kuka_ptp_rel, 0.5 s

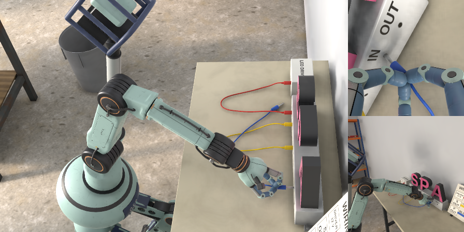R joints 7 4 96 30 28 141, 633 -18 902, 65 13 -75, -73 -14 -67, 1, tips 0 -7 130, 8 3 133, -9 3 133. Torso joints 11. Base. Camera 813 -894 2227, -33 60 -73, 93 35 -14

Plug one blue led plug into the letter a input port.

PTP_REL {A1 -0.48, A2 1.68, A3 -0.89, A4 4.68, A5 -3.01, A6 -4.12}
GRIP(0.0)
